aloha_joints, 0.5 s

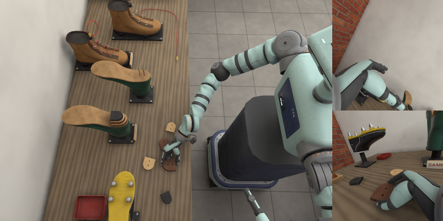R joints 53 16 -60 78 30 -31 101, 521 150 11, -8 81 -58, 100 9 0, 31, tips 13 14 105, 13 80 106, 5 37 54. L joints -13 84 71 132 101 -66 135, 398 332 509, 63 -75 -18, -76 -65 2, 81, tips 13 10 103, 18 -89 104, 3 -89 105. Torso joints 212. Camera 542 336 1052, 0 -39 -92, -100 -1 0
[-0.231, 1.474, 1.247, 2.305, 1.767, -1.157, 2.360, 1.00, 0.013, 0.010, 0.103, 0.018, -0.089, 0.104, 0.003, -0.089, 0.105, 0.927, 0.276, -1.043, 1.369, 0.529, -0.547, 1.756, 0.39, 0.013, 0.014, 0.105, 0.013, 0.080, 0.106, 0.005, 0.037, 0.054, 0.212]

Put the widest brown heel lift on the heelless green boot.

[-0.230, 1.475, 1.250, 2.305, 1.769, -1.160, 2.361, 1.00, 0.013, 0.010, 0.103, 0.018, -0.089, 0.104, 0.003, -0.089, 0.105, 0.879, 0.294, -0.952, 1.536, 0.485, -0.765, 1.887, 0.20, 0.014, 0.023, 0.103, 0.013, 0.072, 0.108, 0.005, 0.038, 0.053, 0.211]
